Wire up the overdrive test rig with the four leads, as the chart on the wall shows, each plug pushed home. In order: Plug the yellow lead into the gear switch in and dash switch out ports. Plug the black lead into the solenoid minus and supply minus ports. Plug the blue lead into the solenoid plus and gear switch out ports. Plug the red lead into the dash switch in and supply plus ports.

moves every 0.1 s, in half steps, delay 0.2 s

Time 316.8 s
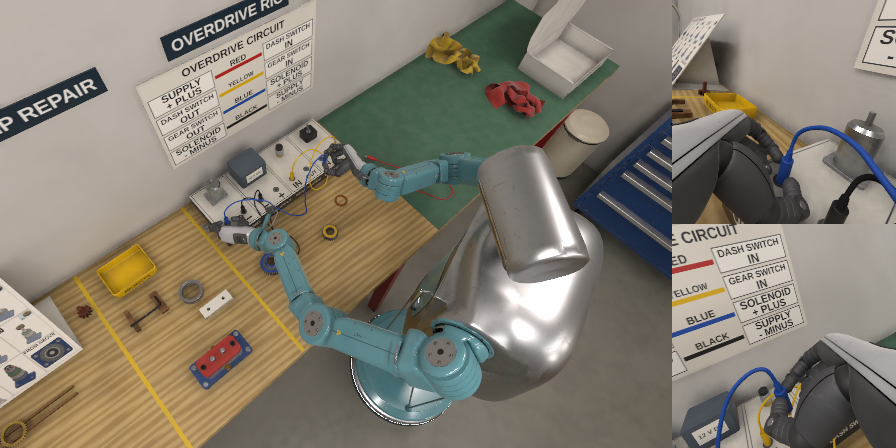C561 R508738429413548508503489599002t518534607i518558608m507545563e608743434 L438774399462555575592512538012t519472606i517433608m507457571e511734310

hold
L499498498
L501496497
R499500503500502500500 L505492492
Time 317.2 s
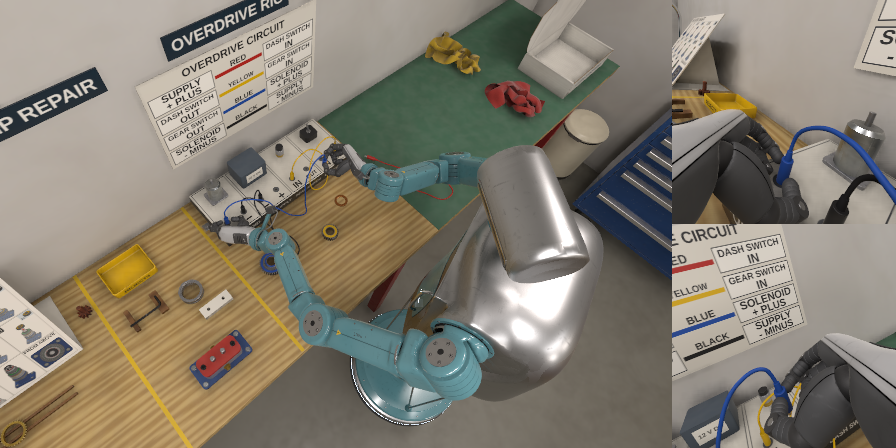C561 R508738429413548508503489599002t518534607i518558608m507545563e608743434 L438774399462555575592512538012t518472606i517434608m507456574e510734310

R497500507500504500500 L511484484
R495502510500506500500 L518472472498502501500t499501500
R492506514500506500500 L530450461490508504500
R493510519500508500500 L542432453480514505500e464482414
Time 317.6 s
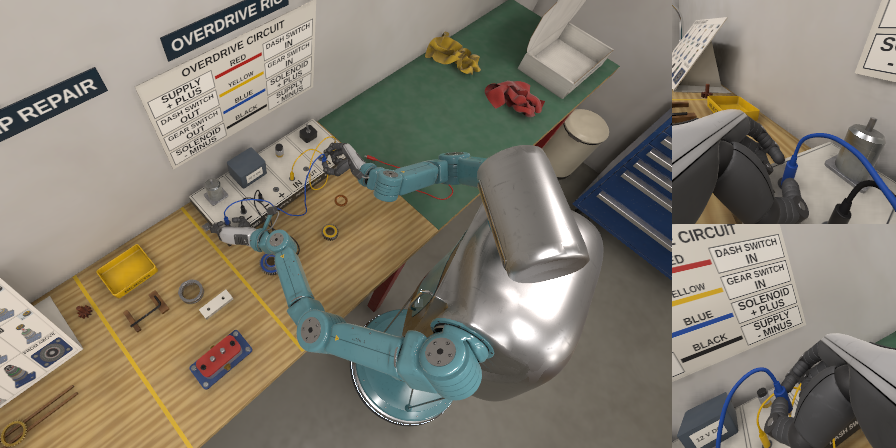C561 R507739431413548510506489599002t518534607i518558608m507545563e607743433 L440770395462555574592512538012t518472606i517434608m507456574e509735303

R492510521500510500500 L544426454474518507500e460466419
R492508521499510498500 L543428459469520507500
R491508520499508498500 L537436465466522506500
R493506516500508500500 L532442471467524508500
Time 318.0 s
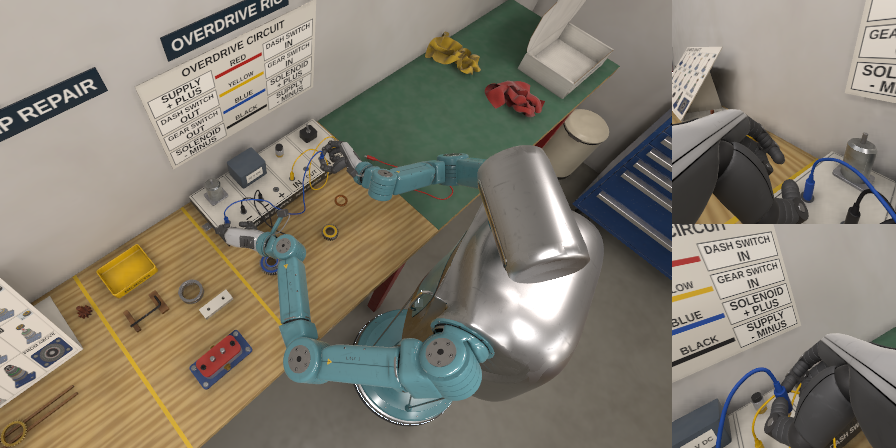C561 R506740434414549515511489599002t518534607i518558608m507545563e606744432 L448758387467564569594521527013t517473606i517434608m507456574e503732290

R495504515500508500500 L528450476469526507500
R495502515499506498500 L525454480469526507500
R494500513499506498500 L522458482472526508500
R496498512498508501500 L520460483472526508500e481450477
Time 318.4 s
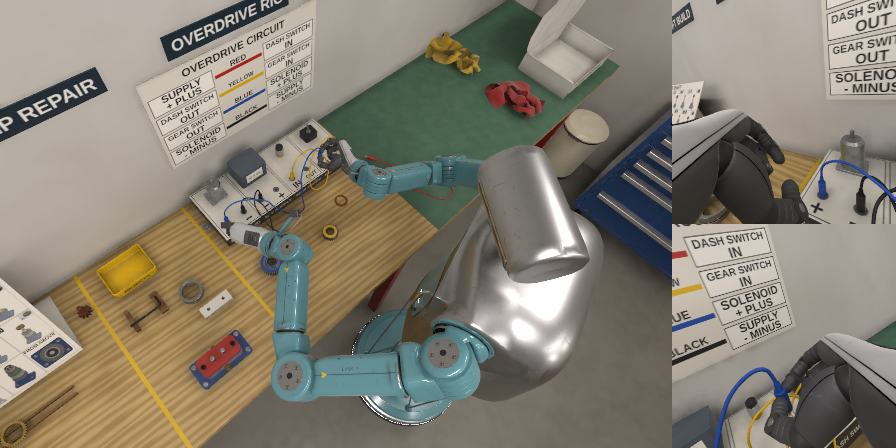C561 R504741438415549520517490598002t518534607i518558608m507545563e604744431 L455747380473577558595530504013t517473606i517434608m507456574e497723281

R496498512498508501500 L519464481472526508500
R496498512498506501500 L517464482473528510500
R496498512499508498500 L516468483476528510500
R496496512497508499500 L516470483476528510500
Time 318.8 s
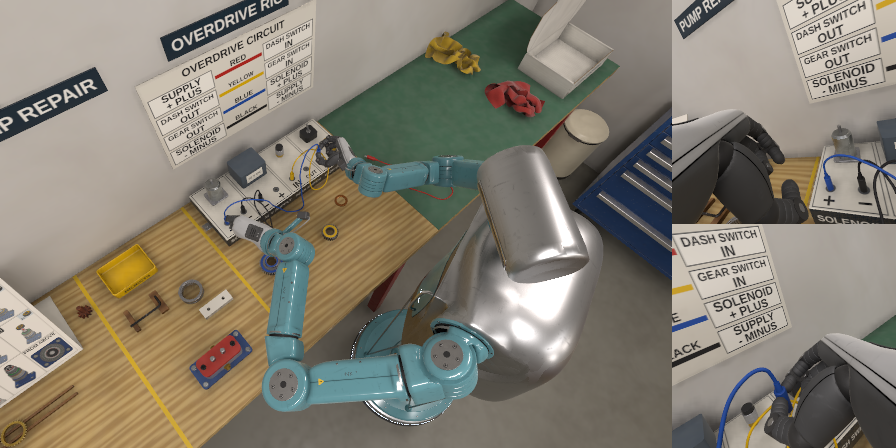C561 R503741441416549523521491597002t518534607i518558608m507545563e602743431 L459739376478586546592534480013t517473606i517434608m507456574e494714276

R496494512497508499500 L516472483478530511500
R496496512497510499500 L516470483480530513500
R494496513497510499500 L516472483481530514500
R493496511497512499500 L515474482481530514500
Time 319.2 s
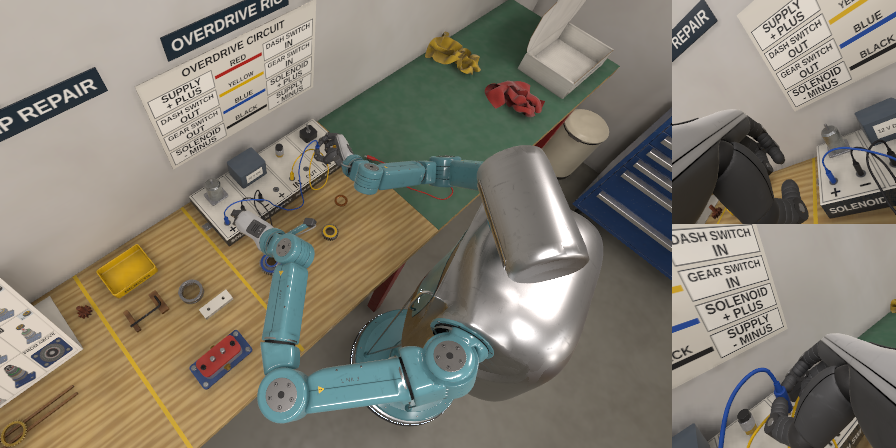C561 R502740444418550527527492596002t518534607i518558608m507545563e599743430 L463733372479591536582536455013t517473606i517434608m507456574e492706271

R491498512496514500500e477490493 L515474479481530514500
R489502513494516499500 L517470478483530515500
R487510513494518499500 L519468477486530516500
R487518513493518500500 L519468474486526516500
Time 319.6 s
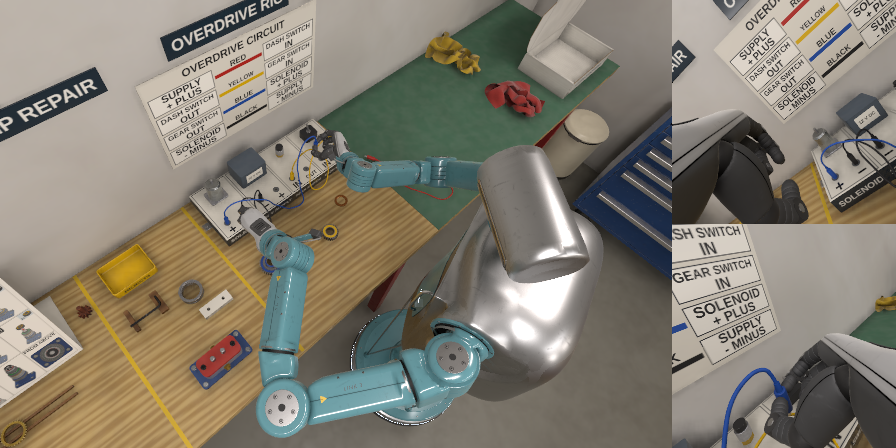C561 R501740447421551533536495593002t518534607i518558608m507545563e595742428 L466727368476593528565537434013t517473606i517434608m507456574e492700265

R485520509496512500500 L517472478490518511500
R488520507 L512478485493512507500e503478486
R494514506 L507488493e501484494
hold
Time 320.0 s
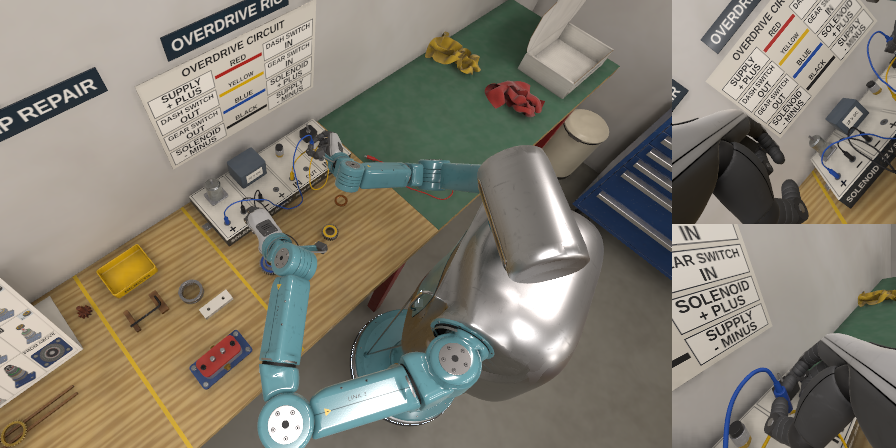C561 R498743449425553539545498589002t518534607i518558608m507545563e590741425 L469721363471593525550536421013t517473606i517434608m507456574e493695259

L500500500
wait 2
R494504499
R487508498
R487522498501498502500
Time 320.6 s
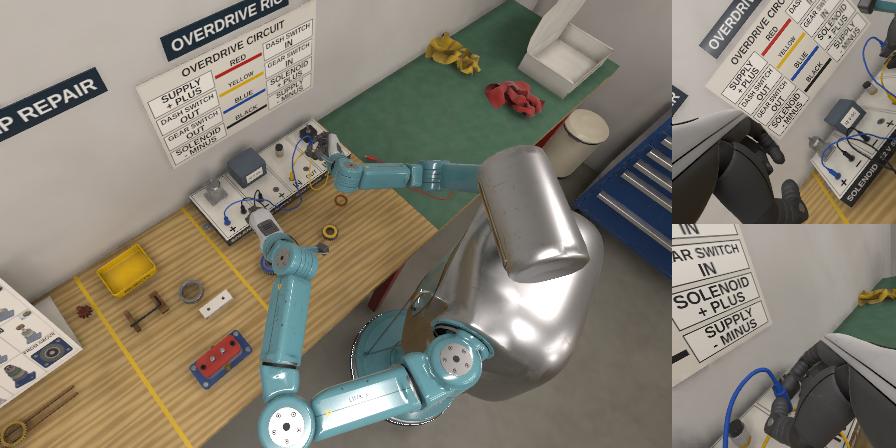C561 R498745450425553539545498589002t518534607i518558608m507545563e589741424 L470720362471593524549536420013t517473606i517434608m507456574e493693258

R490538499502498503500
R497552499503500505500
R499556498503500505500e512514493
R502560499
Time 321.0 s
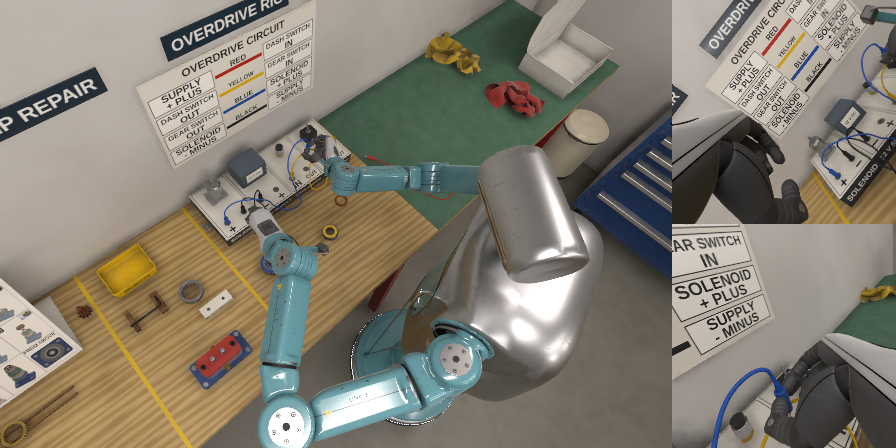C561 R495750449424551539545498589002t518534607i518558608m507545563e590743422 L470720362471593524549536420013t517473606i517434608m507456574e493693258

R499558503
R499554506
R498546508
R498536508
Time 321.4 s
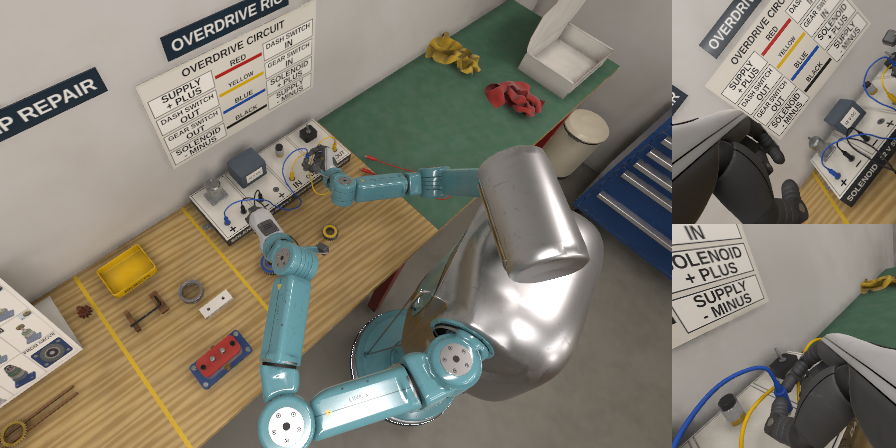C561 R495763450423550540545497589002t518534607i518558608m507545563e591745420 L470720362471593524549536420013t517473606i517434608m507456574e493693258

R499528506
R499520503
R500514500
R500510500
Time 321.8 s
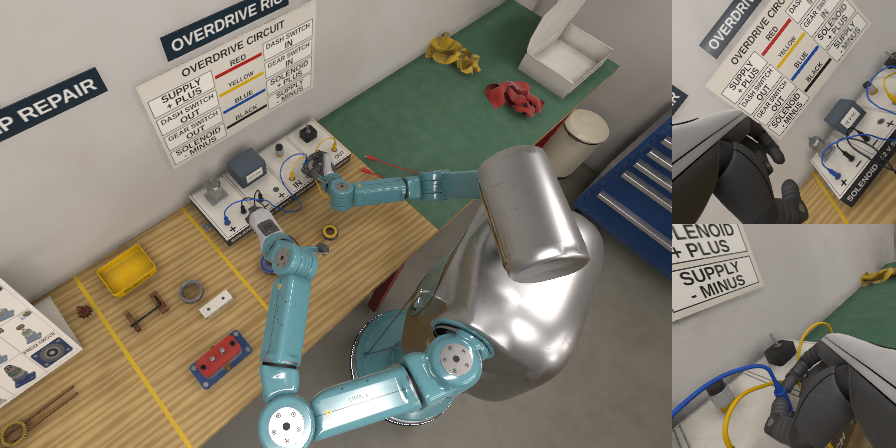C561 R495769451423550540545498590002t518534607i518558608m507545563e591746419 L470720362471593524549536420013t517473606i517434608m507456574e493693258

R500510500t501509495i502492496
R500508500502500499500t501510495i502491496
Rt501511494i502490494
Rt500513493i501489494
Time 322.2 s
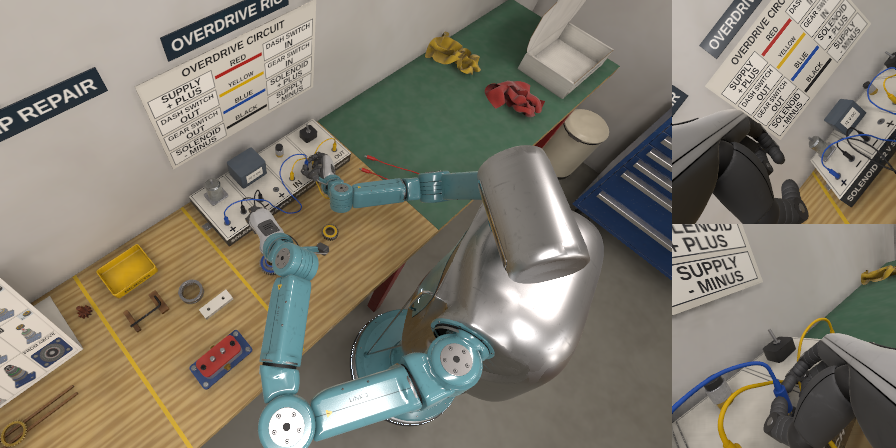C561 R494771451423549540545497590002t519534606i519558608m507545563e591747418 L470720362471593524549536420013t517473606i517434608m507456574e493693258

Rt501514492i502487493
Rt501515492
hold
hold
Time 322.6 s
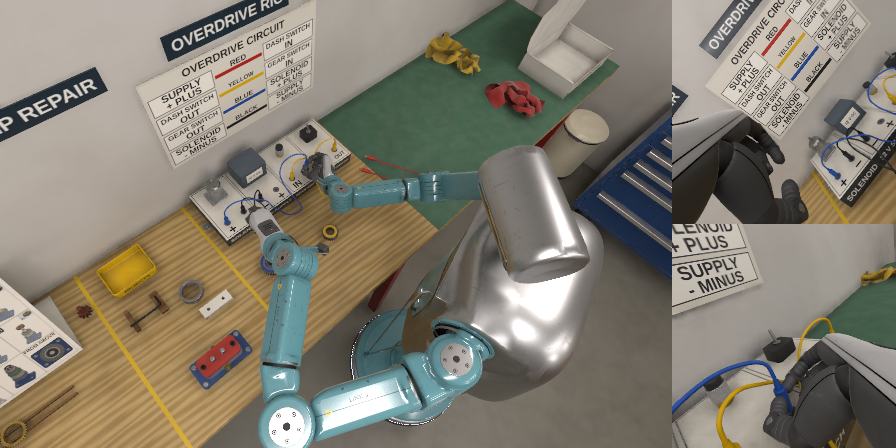C561 R494771451423549540545497589002t519534607i518557607m507545563e591747418 L470720362471593524549536420013t517473606i517434608m507456574e493693258

hold
hold
hold
hold
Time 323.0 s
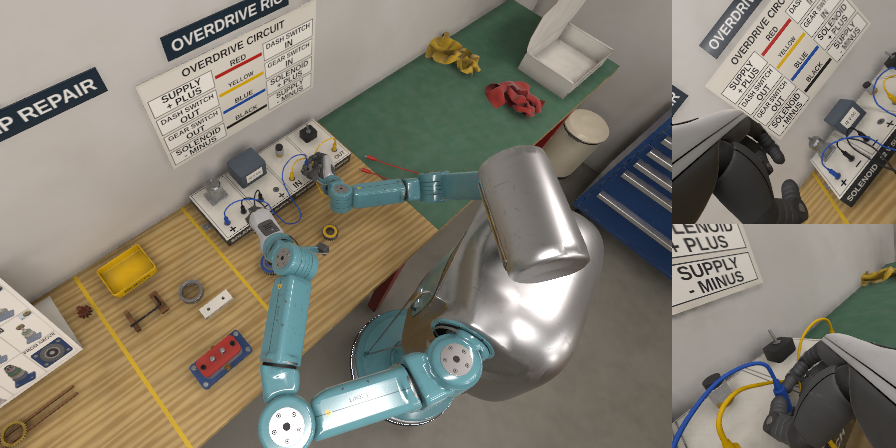C561 R494771451423549540545497589002t519535607i518558608m507545563e591747418 L470720362471593524549536420013t517473606i517434608m507456574e493693258

R502510499502500499500t501517490i504484491
R502516499505500497500t501521486i504481487
R502522499506500494500t501522486
R501524497506500494500
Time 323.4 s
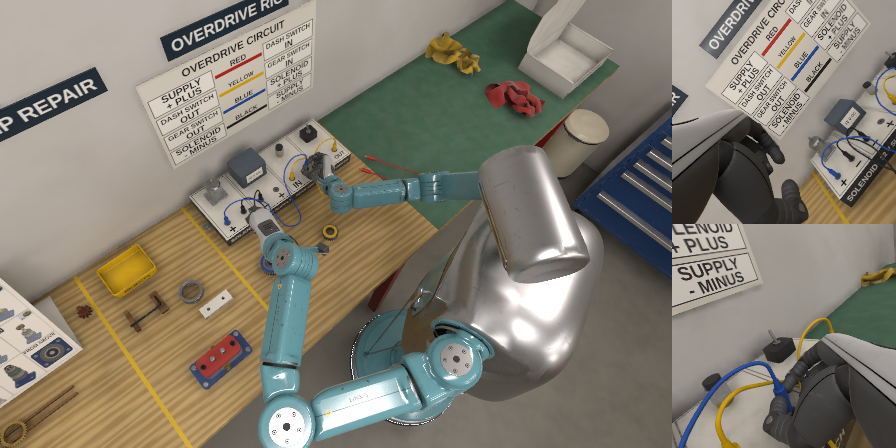C561 R495771451423548541545495589001t520535607i518557608m507545563e591747418 L470720362471593524549536420013t517473606i517434608m507456574e493693258

R502526496506500494500i504481487
R503528498506500494500
R503532498506500494500
R503534498504500495500
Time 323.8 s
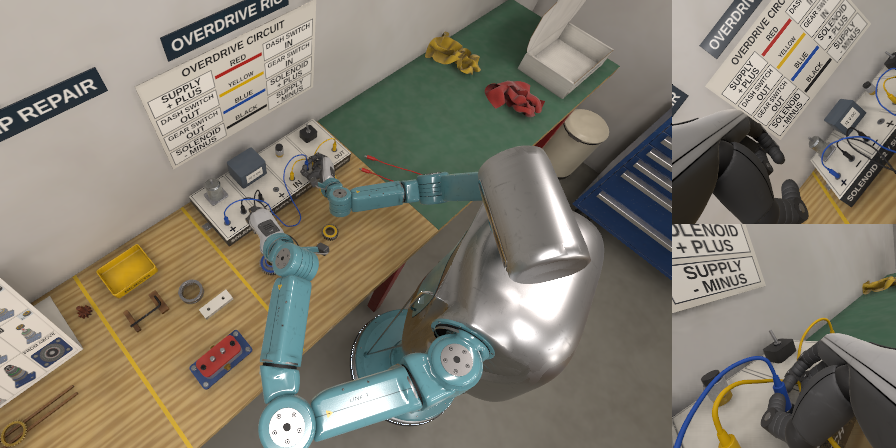C561 R495773451424548544544489589000t522536606i519557607m507545563e590747416 L470720362471593524549536420013t517473606i517434608m507456574e493693258

R506530499502500496500
hold
R504528500
Re498500501
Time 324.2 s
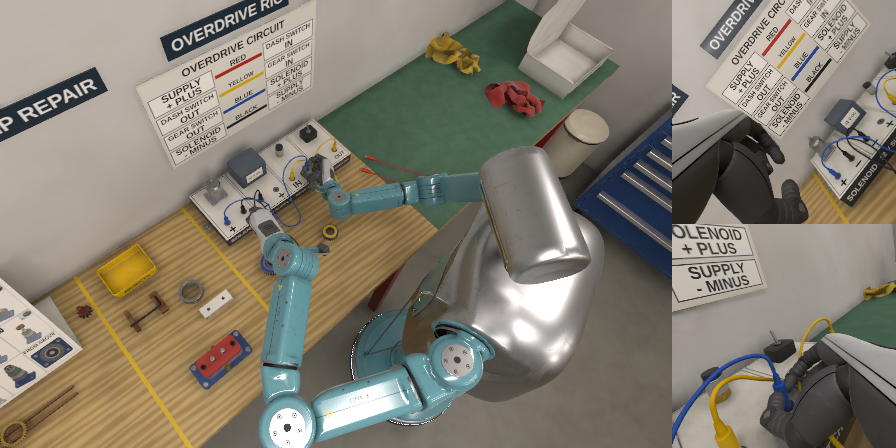C561 R495774451424547545544485589000t524536606i519558607m507545563e590747416 L470720362471593524549536420013t517473606i517434608m507456574e493693258

hold
hold
hold
R504520500499500498500
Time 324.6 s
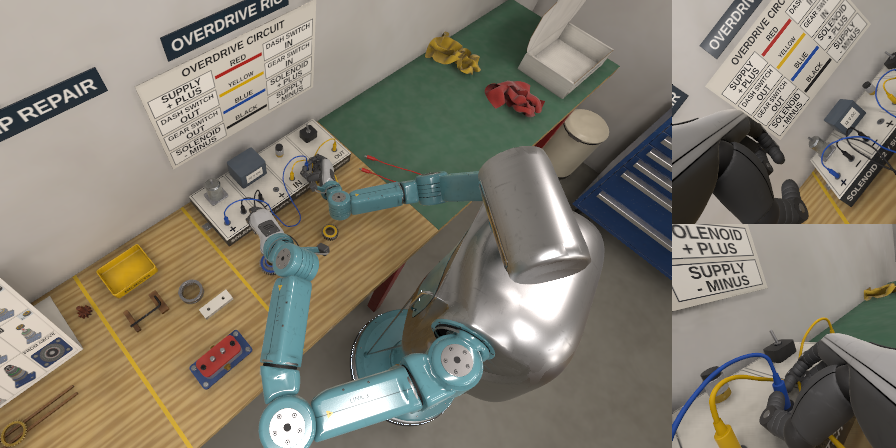C561 R495774451424547545544485589000t524537606i519558607m507545563e590746416 L470720362471593524549536420013t517473606i517434608m507456574e493693258

R503514501500500500500
R501508502
R501502502t499519487
Rt498513491i503486491m500500502
R501502502t496501497i500499497m500499507
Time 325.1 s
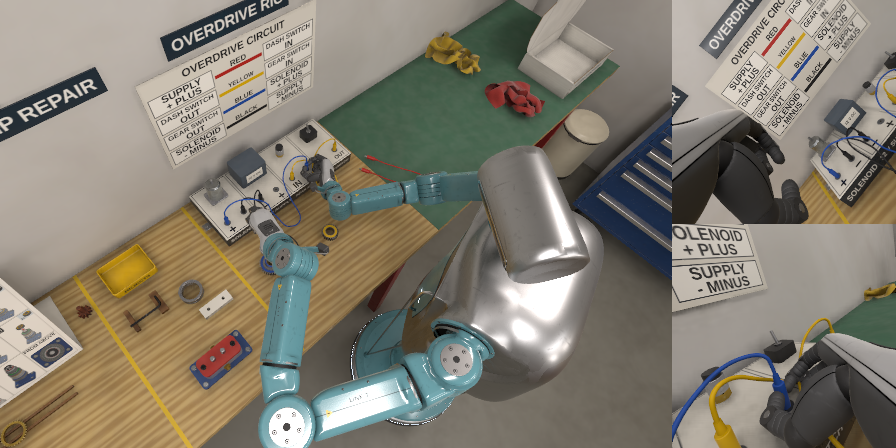C561 R495774451424547545544485589000t524537606i518557607m507545563e590746417 L470720362471593524549536420013t517473606i517434608m507456574e493693258

Rt495493502i499508500m500499507
R501502502t495491501i499509501
Rt495491501i499509501
Rt497496500i499506501m500500504
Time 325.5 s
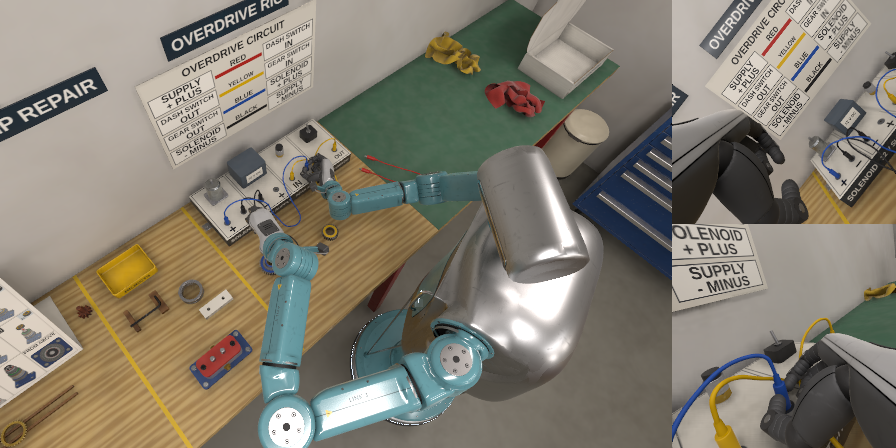C561 R495774451424547545544485589008t519531607i518563607m507544570e590746417 L470720362471593524549536420013t517473606i517434608m507456574e493693258

hold
hold
Rt499500500
hold
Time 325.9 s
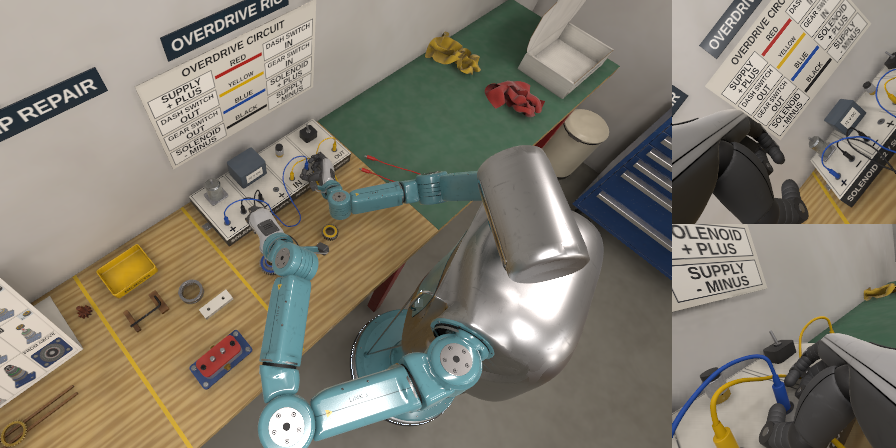C561 R495774451424547545544485589014t517527607i517568608m507544574e590746417 L470720362471593524549536420013t517473606i517434608m507456574e493693258

Ri500499500
R500500500t499500500
R503498498i500499500
R509494495t499501500i500499500
R515484491
R523474484502498499500t500500499
R526462482507490493500t501499500
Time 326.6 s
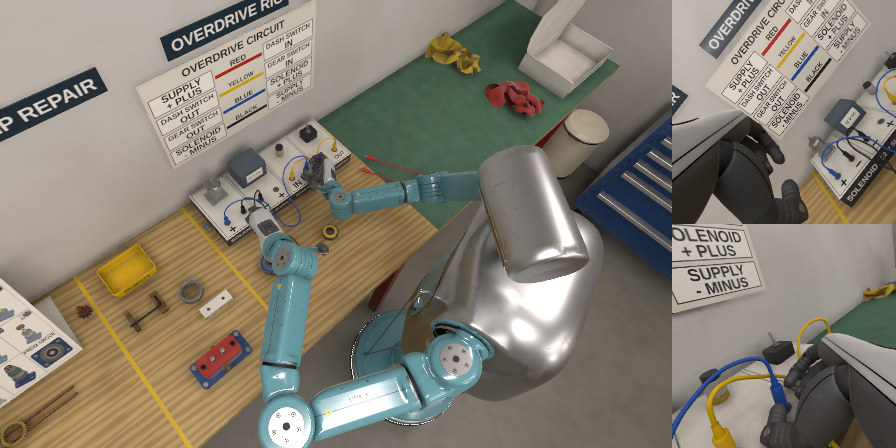C561 R496773451424547545544485589013t517528607i517567608m507544574e591747417 L470720362471593524549536420013t517473606i517434608m507456574e493693258

R525452483512480485500
R521448485514474480500e536488548
R517450485515472479500e533480550
R512454485516470481500
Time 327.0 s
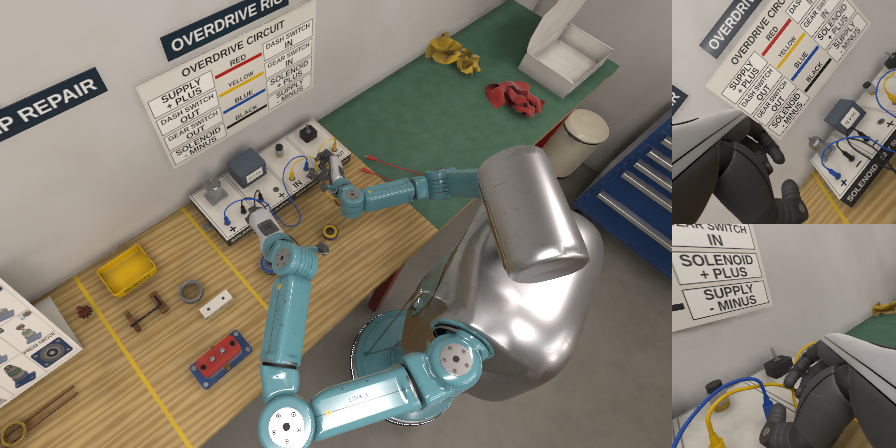C561 R502763446424551540531476592013t517527606i517567608m507544574e599747424 L470720362471593524549536420013t517473606i517434608m507456574e493693258

R509458485516470481500
R506460487515472479500
R505462490514472480500
R507466489515470482500
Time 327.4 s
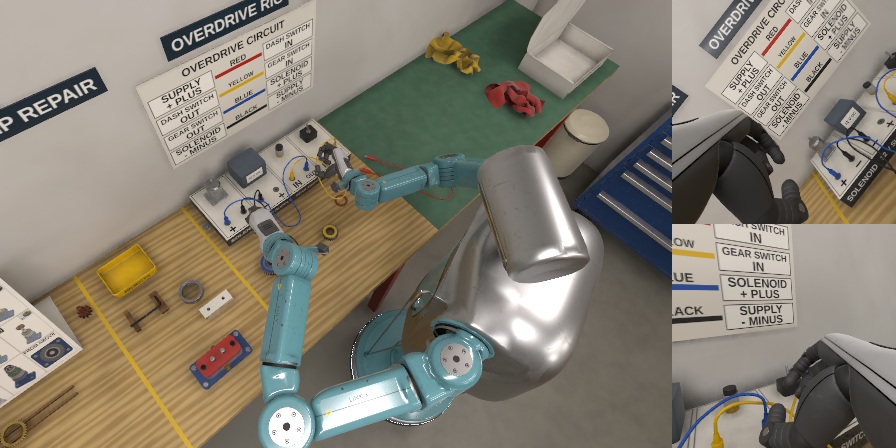C561 R504754443425559530507462592013t517527606i517567608m507544574e605742433 L470720362471593524549536420013t517473606i517434608m507456574e493693258

R507468489515470482500
R505470490515470482500e518462541
R504470491515470482500
R504472491515470482500
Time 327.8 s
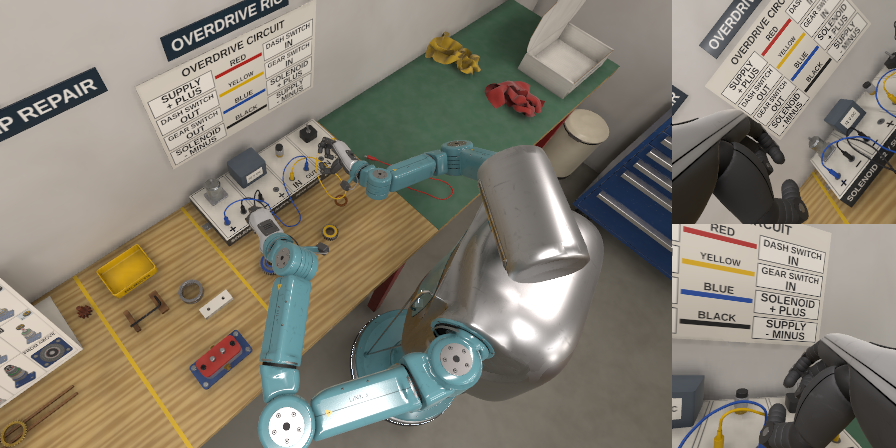C561 R505748440428565522485454587013t517527606i517567608m507544574e609738439 L470720362471593524549536420013t517473606i517434608m507456574e493693258

R505474490515470482500
R505474490515470482500
R503474489515470482500
R503474489515470482500
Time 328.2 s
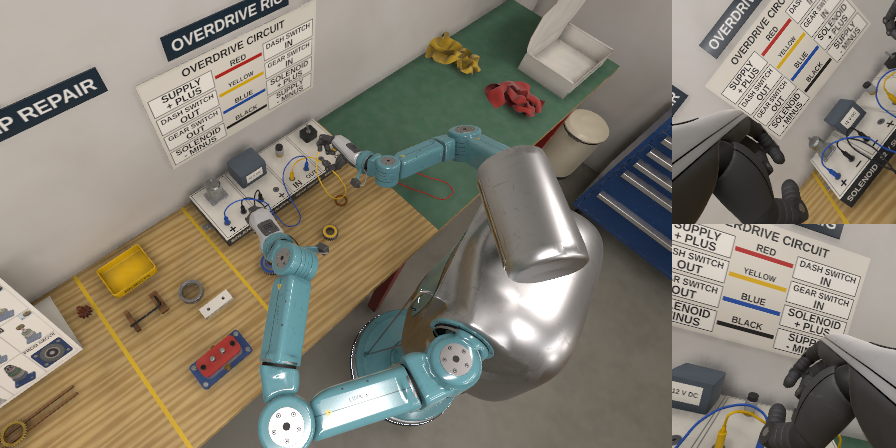C561 R506743438433573514460449576013t517527606i517567608m507544574e612730446 L470720362471593524549536420013t517473606i517434608m507456574e493693258

R504474488515470482500
R506474487516470483500
R506476487516470483500
R505478485516470483500e507452519
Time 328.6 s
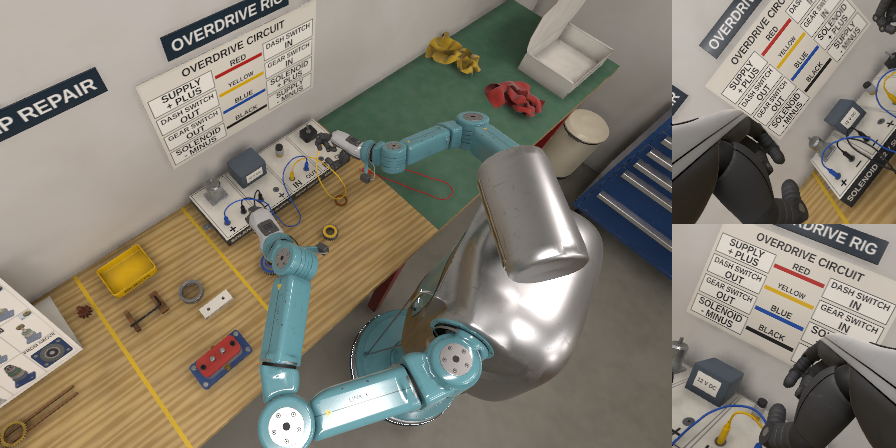C561 R507737435441580509438448559013t517527606i517567608m507544574e615722452 L470720362471593524549536420013t517473606i517434608m507456574e493693258

R504476483514468484500
R505476485514468484500
R507478484516470483500
R507476481517470485500
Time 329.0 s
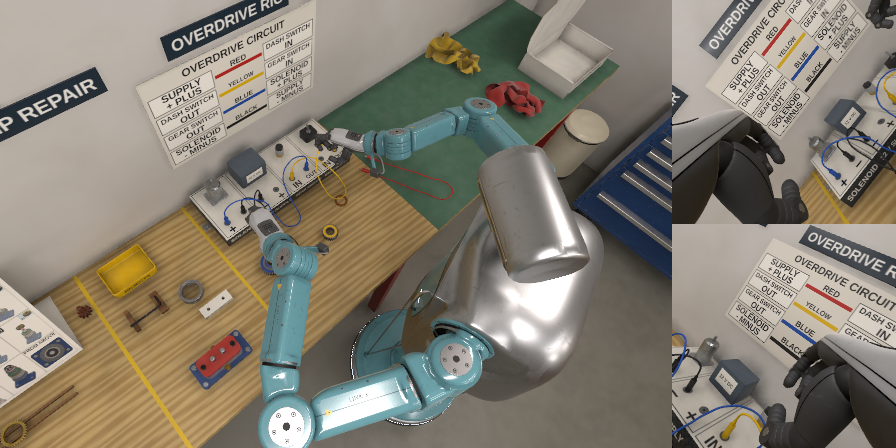C561 R509733432449586506422450537013t517527606i517567608m507544574e617713455 L470720362471593524549536420013t517473606i517434608m507456574e493693258

R507476477517470485500
R510476475517470485500
R512472474517470485500
R514470470517472485500
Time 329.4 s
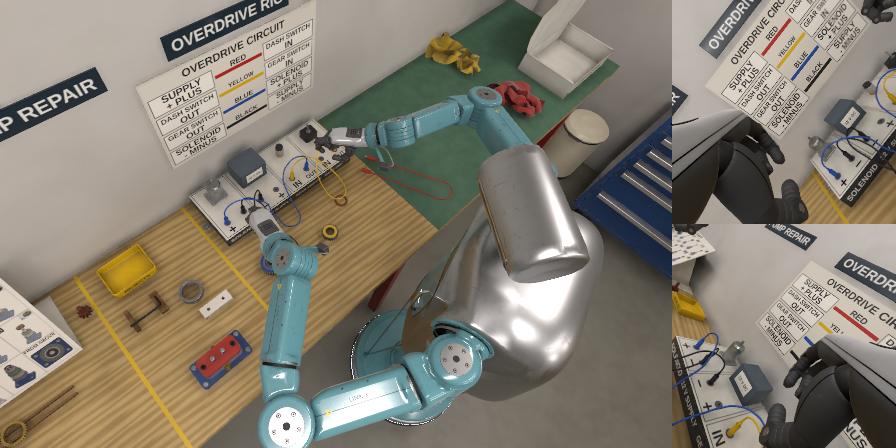C561 R511728428457590507411457513013t517527606i517567608m507544574e617705458 L470720362471593524549536420013t517473606i517434608m507456574e493693258

R513468471516474488500
R510472475511480491500
R507480484506488494500
R503490493
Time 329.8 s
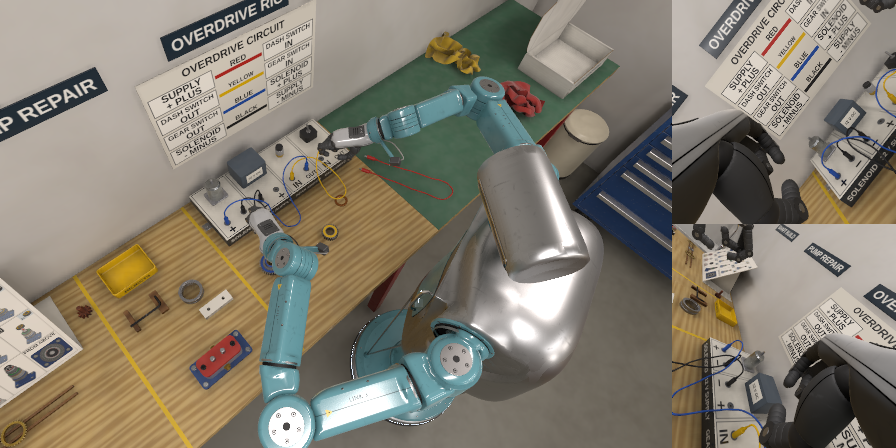C561 R514722422464593510407465490013t517527606i517567608m507544574e615698458 L470720362471593524549536420013t517473606i517434608m507456574e493693258

R501496497
R500498500500500500500
R500500500
hold
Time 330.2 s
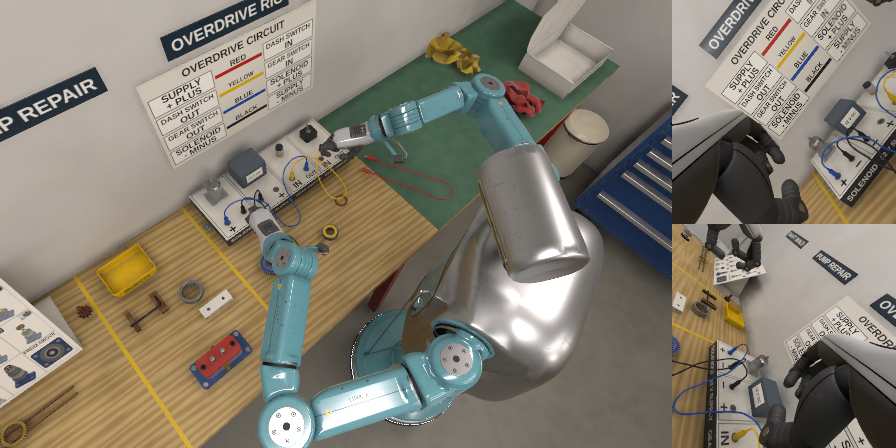C561 R514720420466593510407467486013t517527606i517567608m507544574e614695458 L470720362471593524549536420013t517473606i517434608m507456574e493693258

B499497500
B496489500
B491477499
B487465499
B483456499
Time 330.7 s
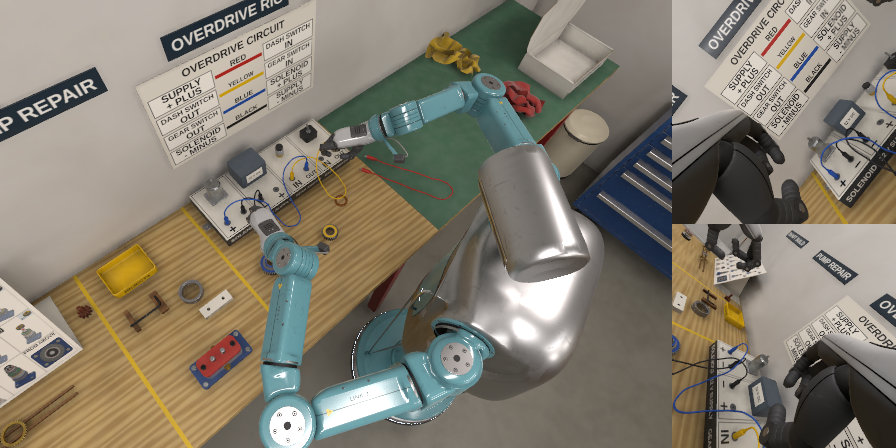C561 R516720422466593510406467487013t517527606i517567608m507544574e618695462 L472721364471593524549536420013t517473606i517434608m507456574e497693261

B481449499
B479444499
B478441499
B478442499
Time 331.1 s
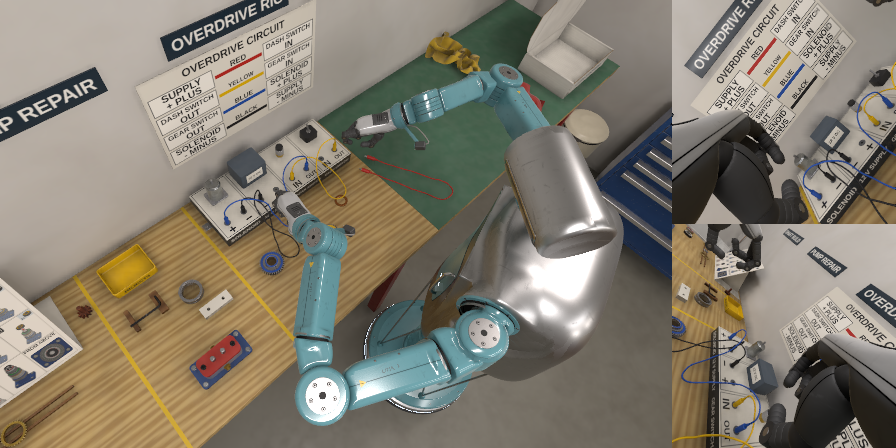C561 R532720434466593510406467487013t517527606i517567608m507544574e631695472 L487720376471593524548536420013t517473606i517434608m507456574e510693272

B480446499
B482452499
B485460500
B489469500
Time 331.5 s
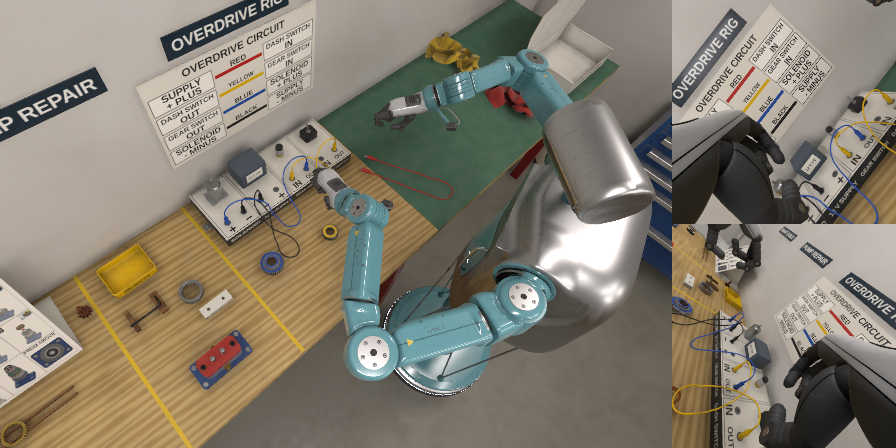C561 R556720453466593510406467487013t517527606i517567608m507544574e658695492 L511720395471593524548536420013t517473606i517434608m507456574e536693292

B493481500
B497493500
hold
hold
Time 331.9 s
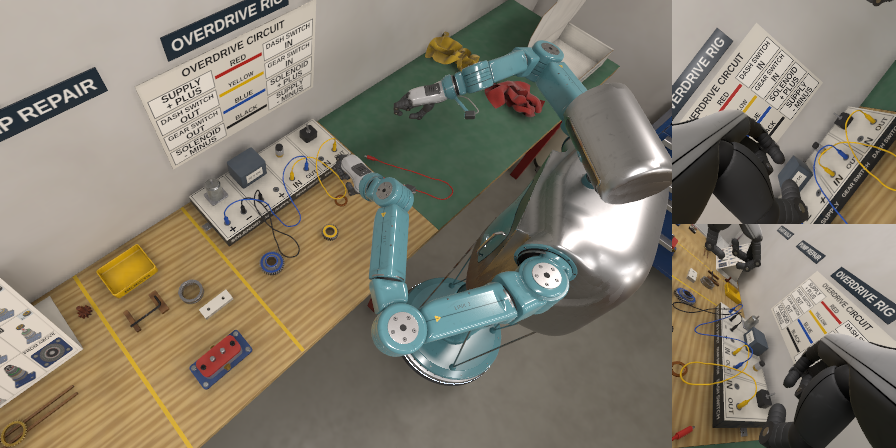C561 R566720461465593510407467487013t517527606i517567608m507544574e665695498 L521720403471593524548536420013t517473606i517434608m507456574e543693298

hold
hold
hold
hold
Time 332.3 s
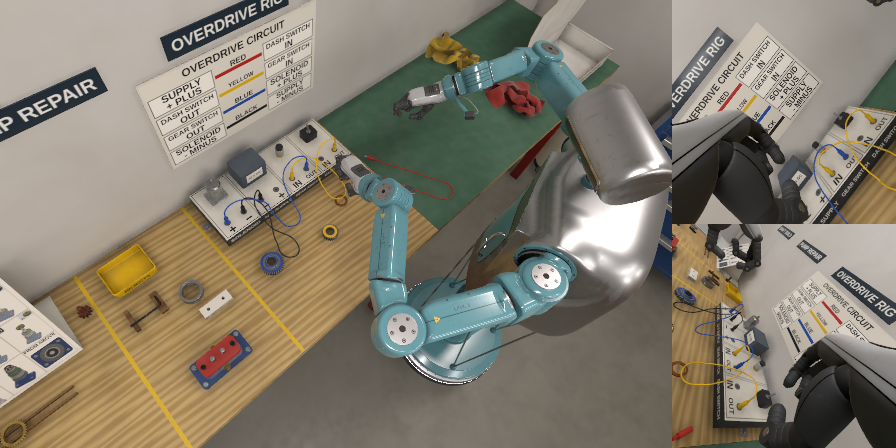C561 R566720460466593510406467487013t517527606i517567608m507544574e665695497 L521720402471593524548536420013t517473606i517434608m507456574e543693298

R502504503502498499500 L502506508498504501500
R505508509502494496500 L509514518496508505500
R510516517504488495500 L516526534491514508500
R516522523506484494500 L520536549486518511500
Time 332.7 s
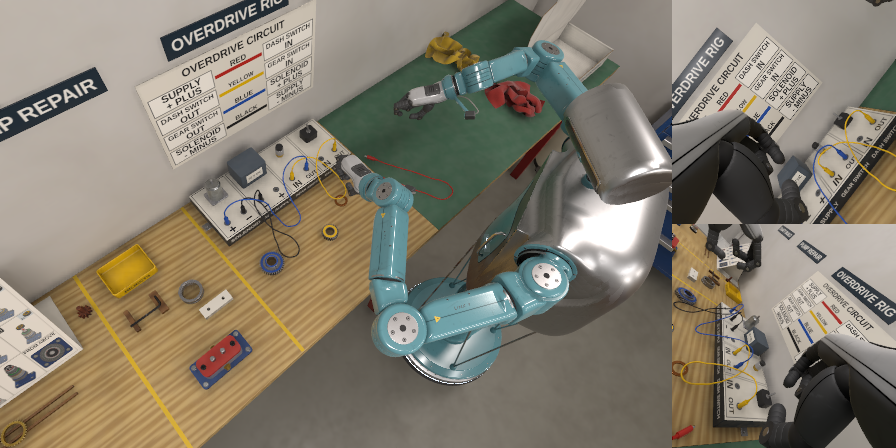C561 R566720460466593511406467487013t517527606i517567608m507544574e666695497 L521721403471593524547536419013t517473606i517434608m507456574e543693298

R521528527506480491500 L524546563485524514500
R522530529508478490500 L529552574484528517500
R521528527509476492500 L530558580484528517500
R521528527509474495500 L533560581483528515500e496514582
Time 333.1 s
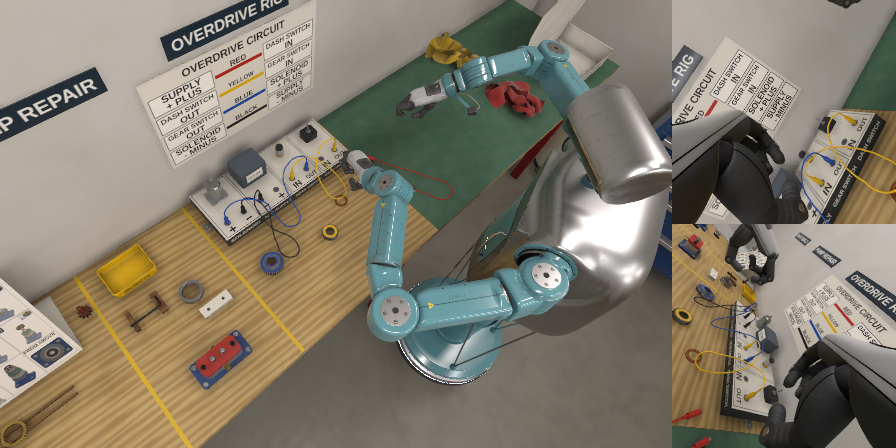C561 R569724464469595511407472475013t517527606i517567608m507544574e671695498 L525728412467592520534531411013t517473606i517434608m507456574e541695308

R518528529509474495500 L536558581485528514500e502510583
R516528526511474495500 L537558580488528515500e506512583
R515528524512474497500 L537560580488528515500
R513530525512472497500 L538562578488528515500
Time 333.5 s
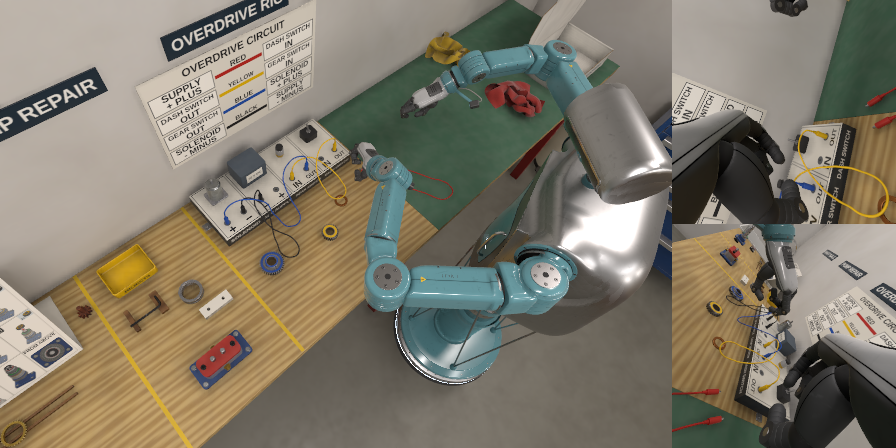C561 R574731471472595512413480455013t517527606i517567608m507544574e676695499 L532741431460590517509522403013t517473606i517434608m507456574e541699330

R511530526512472497500 L540562574489530516500
R513530525515472498500 L542566568489530516500
R513530525515470498500 L538570561489530516500
R511530526515470498500 L534570552489530516500
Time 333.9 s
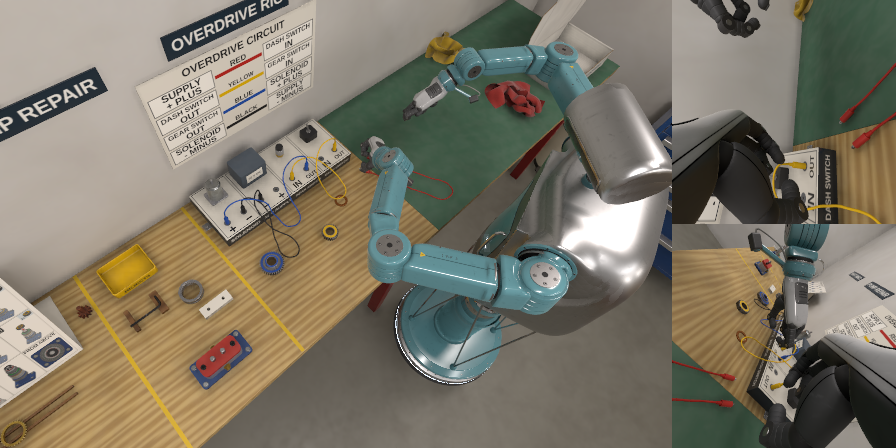C561 R577738476471595514423486437013t517527606i517567608m507544574e678697499 L540755447453586518486513402013t517473606i517434608m507456574e546704346

R509528523513472499500 L527566537489528513500
R509524518513476499500 L519558523491522512500e522510536
R508518514510482501500 L509546511495512508500
R506510510507488500500 L505532504
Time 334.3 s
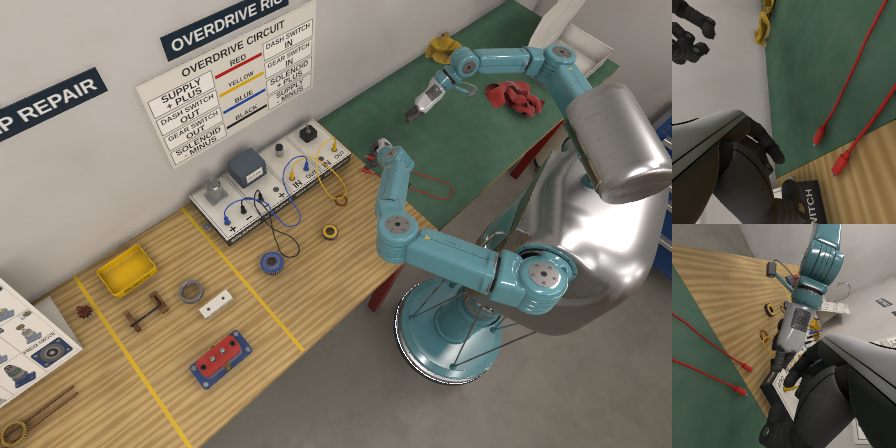C561 R579743481469593517436493423013t517527606i517567608m507544574e678699498 L546767456448583521467503406013t517473606i517434608m507456574e550707355

R503504505504494500500 L503518501
hold
hold
R500500500
